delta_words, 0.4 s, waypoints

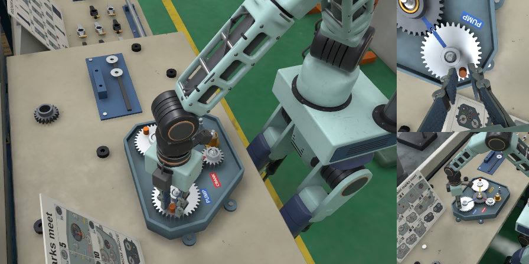R -5 751 437, 1 100 -1, 87 -1 -50, 24. Base. Camera 828, 5 75 65, 100 -7 0

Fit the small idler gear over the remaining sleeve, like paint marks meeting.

R left 2 up 25 away 2 tipaway 0 open 32
